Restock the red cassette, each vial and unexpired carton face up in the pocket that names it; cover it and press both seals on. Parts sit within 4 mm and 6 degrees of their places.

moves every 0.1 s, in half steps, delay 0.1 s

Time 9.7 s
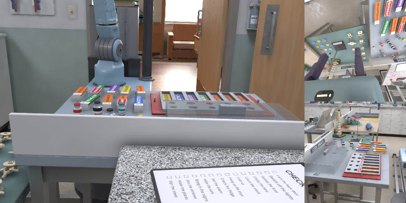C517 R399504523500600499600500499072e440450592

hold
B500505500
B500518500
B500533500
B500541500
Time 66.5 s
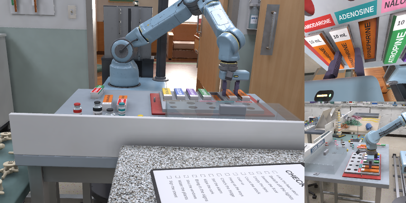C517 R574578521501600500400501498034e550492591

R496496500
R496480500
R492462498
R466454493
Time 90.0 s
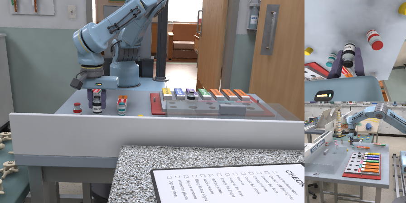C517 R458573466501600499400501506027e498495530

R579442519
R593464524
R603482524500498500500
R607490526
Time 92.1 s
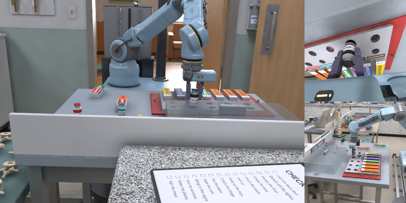C517 R534572485501600499400501503027e535491562

R500508498
R500508500
R500510500
R500512500
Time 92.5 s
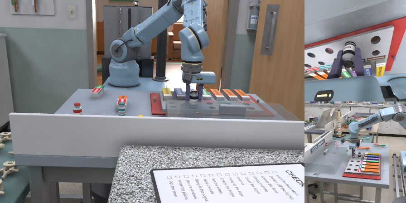C517 R534574485501600499400501503027e536492561

R500512500
R500510500
R500510500
R500510500
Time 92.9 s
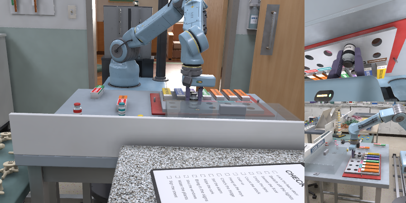C517 R534576485501600499400501503027e536493560

R500506500
R500502500
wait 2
R500502500500500500507
hold
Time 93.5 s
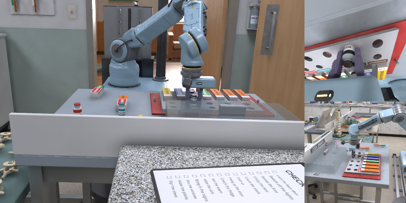C517 R534577485501600499400501503027e536494560

hold
hold
R500498500
R498496500
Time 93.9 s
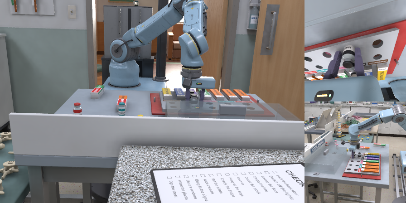C517 R534577485501600499400501503034e536494560

R496488500
R498472500
R494454498
R480438495
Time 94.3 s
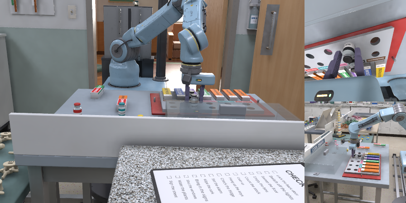C517 R534573485501600499400501503034e536492561

R458438492500498500500
R431454485502496500500
R409476480502496500500
R401490478500496500500
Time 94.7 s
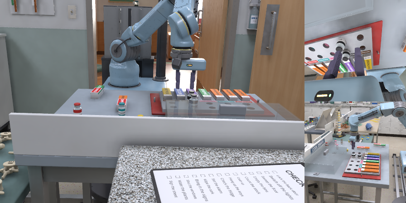C517 R522562482501600499400501501034e529485561

R401494480500494500500
R403498480500494500500e465498469
R399502480500496500500
R401506480500496500500
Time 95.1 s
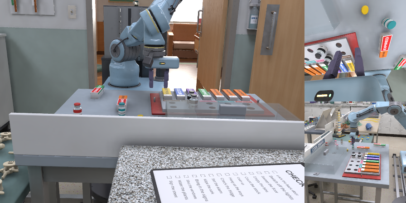C517 R500561478501600499400501497034e521483554

R405510478500496500500
R409520480500496500500
R425528485500496500500
R450534490
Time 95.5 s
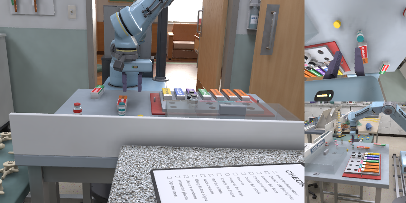C517 R480564474501600499400501494034e511485545

R478530495
hold
R498504500
hold
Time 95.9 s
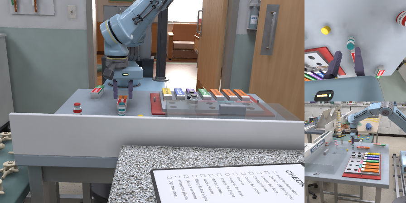C517 R475569473501600499400501494034e508488541

hold
R500514500500500502497
R500528500
R502536498
R502534500
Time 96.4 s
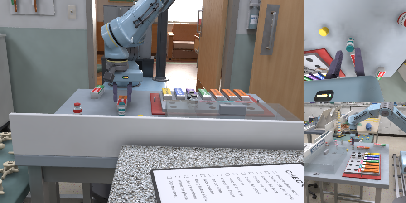C517 R475572472500600499400500494031e509489540

R502534502
R502530500
R500518500
hold
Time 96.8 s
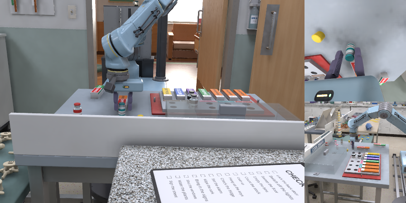C517 R476579472500600499400500494031e510493538

hold
hold
R500500500500500500487
hold
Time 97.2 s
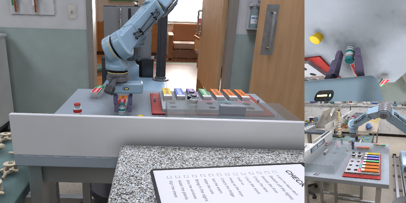C517 R476580472500600499400500494031e510493537

hold
hold
R500496500
R500480500
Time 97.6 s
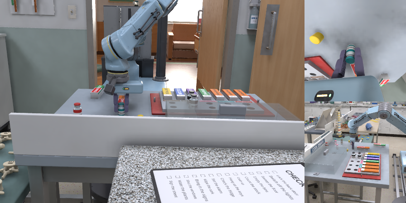C517 R476580473500600499400500494020e510493537

R504458500
R522438503500498500500
R544428504
R570436509500498500500
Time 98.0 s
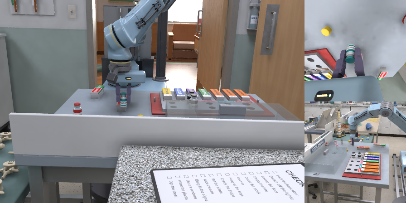C517 R479570473500600499400500493020e510489541

R586454512500498500500
R596474514500498500500e542494538
R603484514
R603494514500498500500
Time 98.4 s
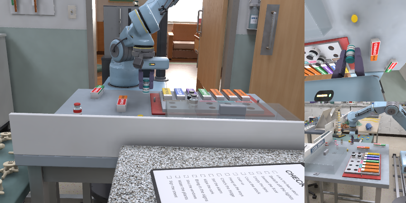C517 R498561476500600499400500492020e517484550

R601498514500496500500
R603500514
R604500512500496500500
R603502514
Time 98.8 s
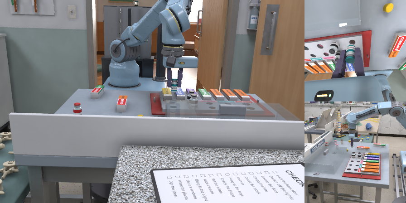C517 R521560479500600499401500490020e525485556

R601502514500498498500
R601502514500498498500
R601504514500496500500
R600510514
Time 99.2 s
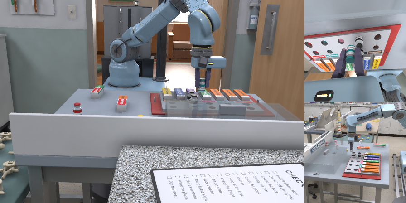C517 R543560482501600499401501487020e532489560

R598516512500498500500
R590532512
R578544511500498498500
R546546506
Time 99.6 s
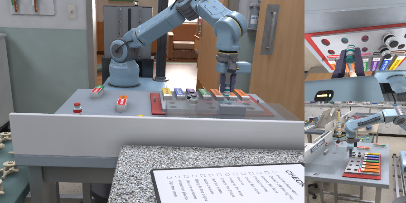C517 R564566485501600499401501486020e540496562

R520542503500498500500
R506524500
R500508500
R498500500
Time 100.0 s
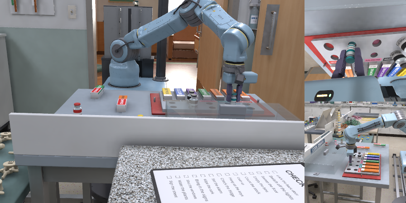C517 R568573486501600499401501485020e543502561

hold
hold
R498502500
R498506500
R500510500
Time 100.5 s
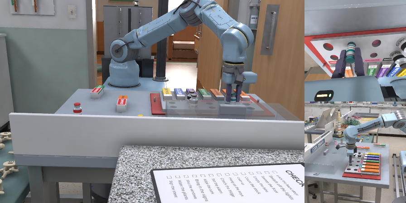C517 R568573486501600499401501485020e543502561

R500510500
R500510500
R500510500
R500510500
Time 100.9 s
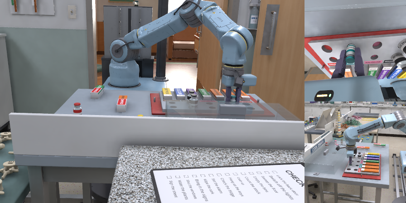C517 R568575486501600499401501485020e543503561

R500510500
R500510500
R500510500
hold
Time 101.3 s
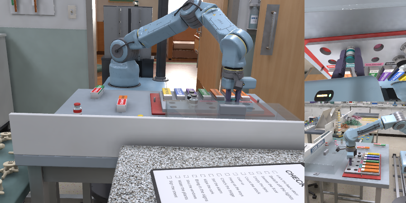C517 R568577486501600499401501485020e544504560

hold
R500502500500500500516
hold
hold
